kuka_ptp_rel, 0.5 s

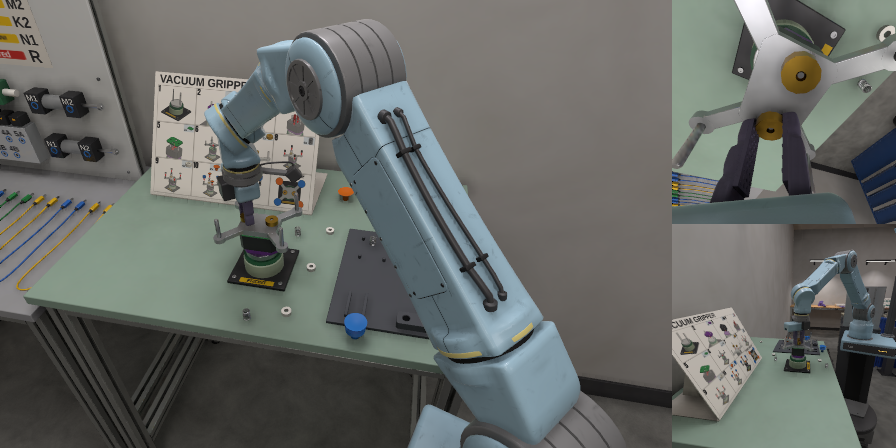R joints 25 44 -1 82 -16 63 -98, 596 -253 136, 0 0 -100, -81 58 0, 22. Torso joints 561. Base. Camera 149 261 651, 35 -70 -62, -89 -46 2

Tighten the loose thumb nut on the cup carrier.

PTP_REL {A1 -10.17, A2 2.24, A3 -16.81, A4 -1.95, A5 14.32, A6 2.76, A7 49.72}
GRIP(12.2)
